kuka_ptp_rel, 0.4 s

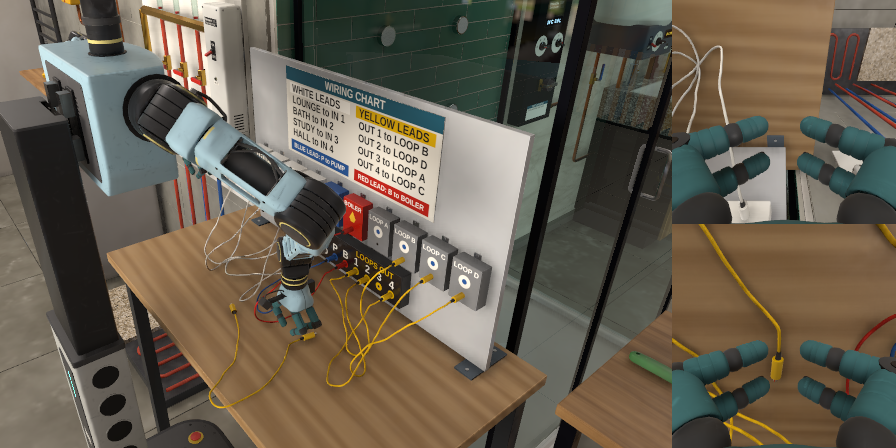R joints 46 56 -105 104 46 -52 -22, 288 -247 37, -2 0 -100, 0 100 0, 24, tips 19 -20 109, 19 20 109, -19 20 109, -19 -21 109. L joints 80 81 -112 120 70 -62 -46, 360 340 204, 4 0 -100, 0 100 0, 24, tips 19 20 109, 19 -20 109, -19 -20 109, -19 20 109. Torso joints 922. Base. Camera -268 -1089 884, 55 68 -49, 78 -62 1

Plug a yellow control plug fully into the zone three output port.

R: PTP_REL {A1 -3.61, A2 -3.63, A3 1.18, A4 -8.01, A5 -0.30, A6 4.11, A7 4.41}
R: GRIP(23.5)
L: GRIP(23.8)
